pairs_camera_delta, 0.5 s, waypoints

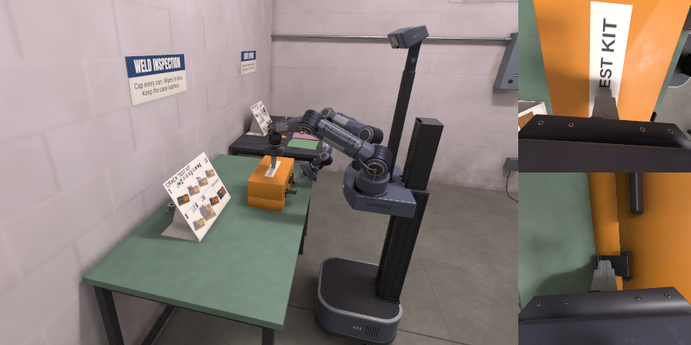R 224 46 1790, -79 58 20, -61 -78 -16, 0. L 82 -35 1667, -3 91 40, 97 13 -22, 0. Base. Camera 804, 2 -92 -40

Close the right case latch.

R: position x=-10 y=+1 z=+4 rotation rx=+0.2 ry=+0.0 rz=+0.3 grip=+1 | L: position x=+2 y=+7 z=+3 rotation rx=-0.2 ry=+0.3 rz=-0.5 grip=+3 | base forward=+0 left=+0 turn_left=+0.0
